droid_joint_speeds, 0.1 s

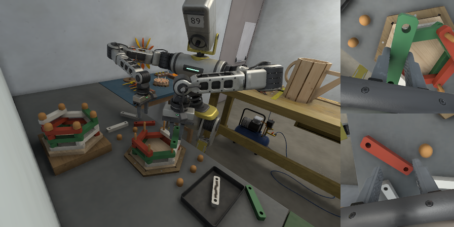R joints 103 51 -113 132 -93 75 -14, 318 -170 86, 0 0 -100, 100 7 0, 50. L joints 109 31 -109 93 106 -80 -98, 470 125 160, 0 0 -100, 40 -92 0, 24. Torso joints 431. Base. Camera 956 367 553, -76 -43 -48, -53 84 9

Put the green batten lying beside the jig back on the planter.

[0.09, 0.82, -0.26, 0.18, -0.21, 0.12, -0.89, 0.55, 0.06, 0.01, 0.02, 0.44, -0.10, 0.08, 0.13, 0.99, -0.007, 0.000, 0.000, 0.00]
